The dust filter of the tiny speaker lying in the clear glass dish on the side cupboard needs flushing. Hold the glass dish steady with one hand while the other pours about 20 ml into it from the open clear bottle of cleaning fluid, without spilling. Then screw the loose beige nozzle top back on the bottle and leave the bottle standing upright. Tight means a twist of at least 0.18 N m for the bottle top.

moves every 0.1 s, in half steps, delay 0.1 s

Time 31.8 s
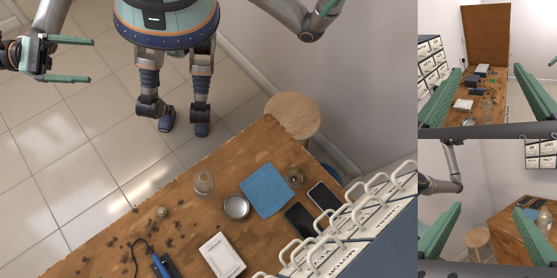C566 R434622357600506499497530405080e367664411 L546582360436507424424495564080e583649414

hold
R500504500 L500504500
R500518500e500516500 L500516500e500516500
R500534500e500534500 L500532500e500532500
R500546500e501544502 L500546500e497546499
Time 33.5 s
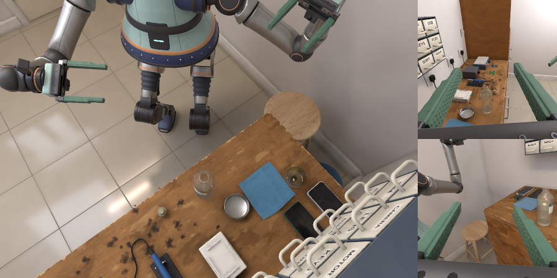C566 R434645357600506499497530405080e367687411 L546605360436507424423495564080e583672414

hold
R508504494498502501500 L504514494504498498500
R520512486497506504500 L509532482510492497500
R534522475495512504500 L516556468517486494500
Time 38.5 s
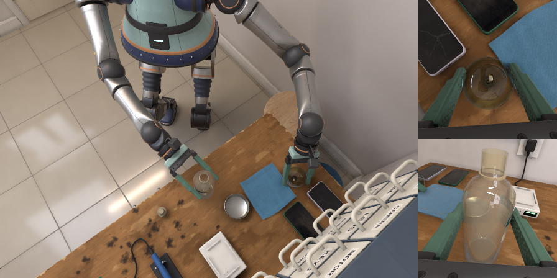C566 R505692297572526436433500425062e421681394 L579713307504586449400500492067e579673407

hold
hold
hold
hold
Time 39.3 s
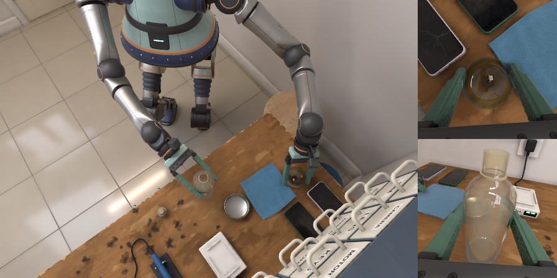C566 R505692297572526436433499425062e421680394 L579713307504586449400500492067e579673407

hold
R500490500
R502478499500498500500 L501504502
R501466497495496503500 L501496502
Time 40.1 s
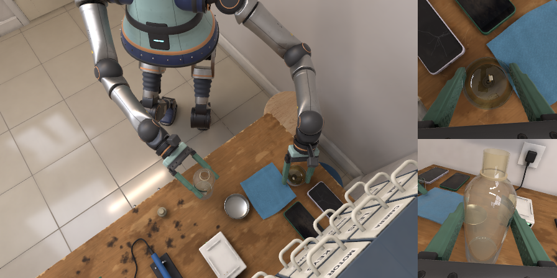C566 R506685296574525438439488422062e420676391 L576708308504586450400500493067e580672407

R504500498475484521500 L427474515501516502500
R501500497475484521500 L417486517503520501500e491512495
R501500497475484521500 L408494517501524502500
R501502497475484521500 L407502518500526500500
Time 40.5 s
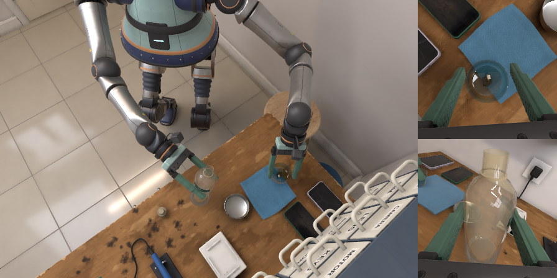C566 R506685295578526442452464420062e420673390 L560703311497587450400500506068e578673407

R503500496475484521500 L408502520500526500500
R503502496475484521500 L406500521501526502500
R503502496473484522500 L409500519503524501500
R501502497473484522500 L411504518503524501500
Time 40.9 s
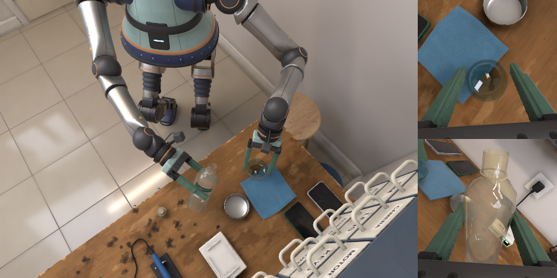C566 R507686295580528447469443424062e423669388 L539704315488587452403500525066e575676404

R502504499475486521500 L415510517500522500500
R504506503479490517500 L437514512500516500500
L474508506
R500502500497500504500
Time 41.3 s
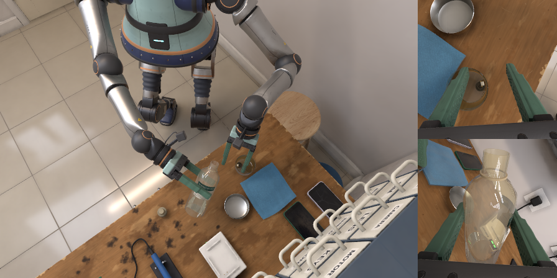C566 R507687295581530449484428432062e424667388 L524706318482587455407501538057e572678401

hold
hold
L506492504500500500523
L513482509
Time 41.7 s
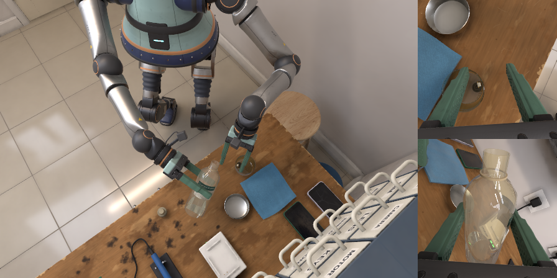C566 R507687295581530449485428433062e424667388 L524706318482587455408500538058e572678402

L528480513500502500500
L543484515
L549494514498504501500
L546502509498504501500
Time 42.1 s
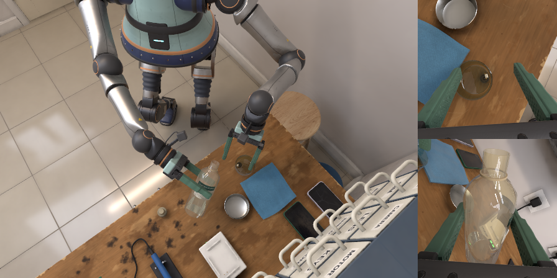C566 R507687295581530449485428433062e424667388 L531702321481587455408501539080e578674407

L528520498499504503500
L507534488
L494538483500500500500
L491536482
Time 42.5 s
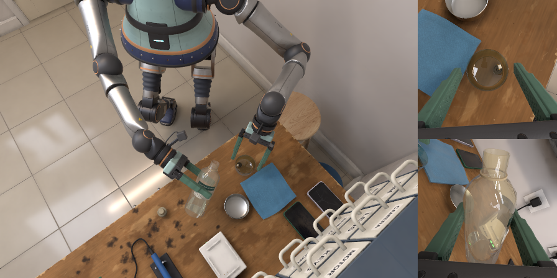C566 R507687295580530449485428433062e424667388 L536707320479587455409500542080e578675409

L494528483
L495520489
L497510495
hold
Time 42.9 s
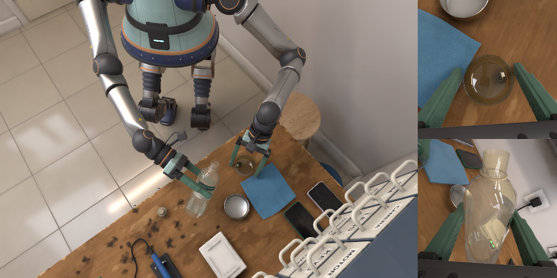C566 R507687295580530449485428433062e424667388 L534712317479586454409500541080e576678407

hold
L500500500500500500477
hold
hold
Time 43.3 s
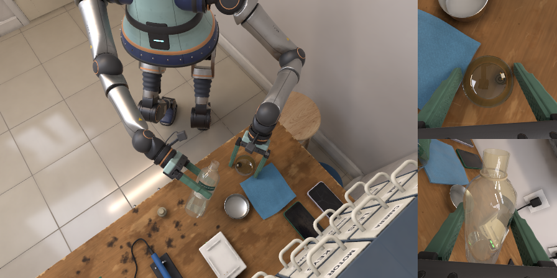C566 R507687295581530449485428433062e424667388 L534712317479586454409500541071e576678407

hold
hold
hold
R504502503495500504500 L494492501
R504504505488500508500 L484482503
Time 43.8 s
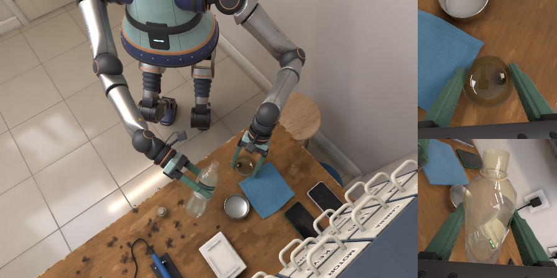C566 R507687295580531449485427433062e424667388 L534712317479587454409500541066e576677407

R506508508484498512500 L459478507
R510512511480498514500 L435480509
R510514511479496517500 L429498510502500499500
R505516511481496516500 L438518510
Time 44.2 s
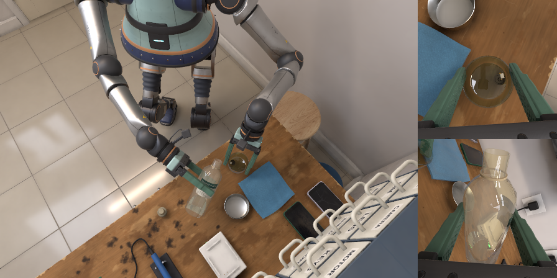C566 R509689297578531446493418443062e423670389 L524709319480587454409500541066e572679403

R504516509484498512500 L459522507
R503510507488498508500 L481516502
R503504505494498505500 L494510501
hold
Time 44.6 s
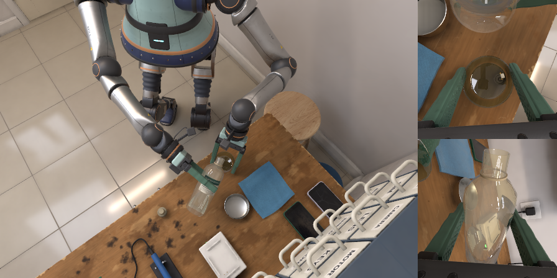C566 R510691298576532444502412452062e421672389 L516713320479587455409500541066e569682402

hold
hold
hold
Re489484490
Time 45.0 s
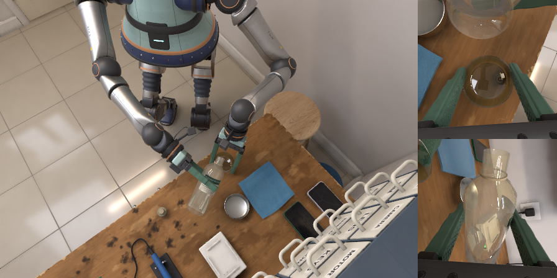C566 R510692299576532444502412452062e421672389 L516713320479587455409500541066e569682402

Re481474485
Re484474485
R501502502e488476488
Re489472487
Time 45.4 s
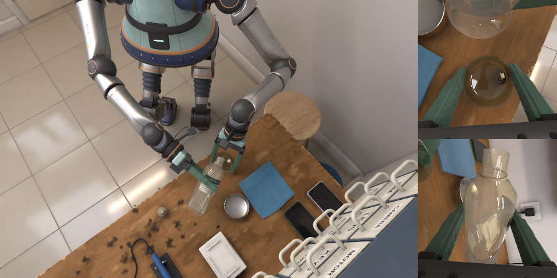C566 R510691298576532444502412452062e418667387 L516713320479587455409500541066e569682402

R500502500501500502500e492470488
Re496472491
Re497476493
Re497478495
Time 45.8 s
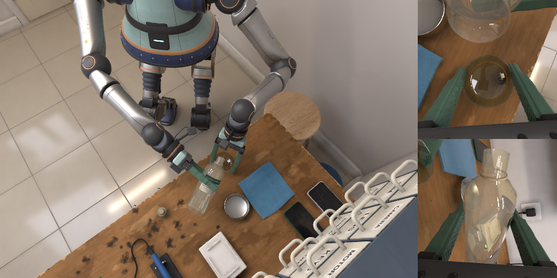C566 R510692298576533444502412452062e417661384 L517713320479587455409500541066e569682402

Re500480496
R500500500e500480496
R498502501e500482496
Re502486495
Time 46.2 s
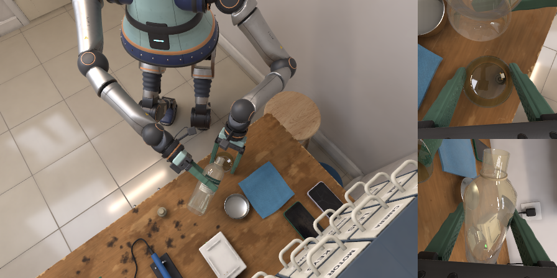C566 R510691298576532444502412452062e417657383 L517713320479587455409500541066e569682402

hold
Re505488496
hold
R500502500
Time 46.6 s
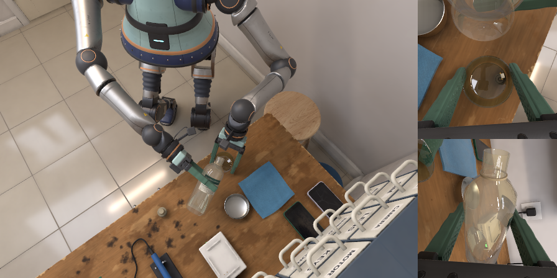C566 R510691298576532444502412453062e417655383 L517713320479587455409500541066e569682402

R504510505491500509500
R509518509479500517500
R511524514475498521500
R510526515475498523500
